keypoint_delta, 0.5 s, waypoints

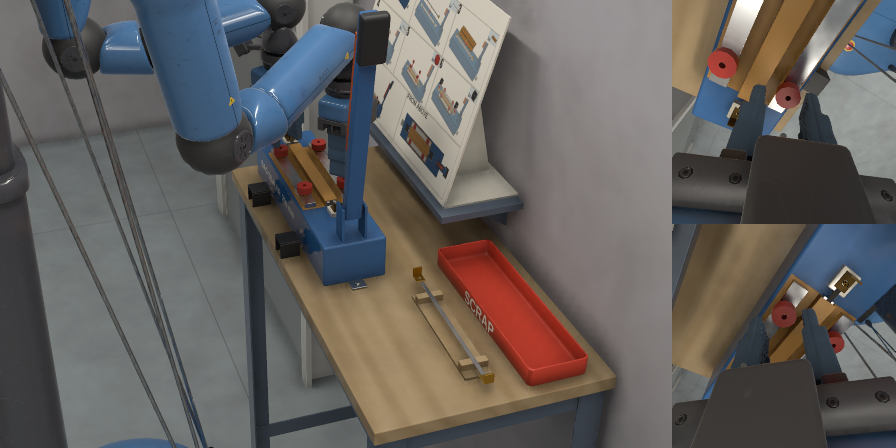R 17 850 1537, 0 100 0, -44 0 -90, 33. L -82 854 1640, 0 100 0, -78 0 -62, 33. Base. Camera 974, 0 53 85, 100 0 0

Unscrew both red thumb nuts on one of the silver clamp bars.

R499500499501500501501500501 L525498509489500537512501463 B500500500
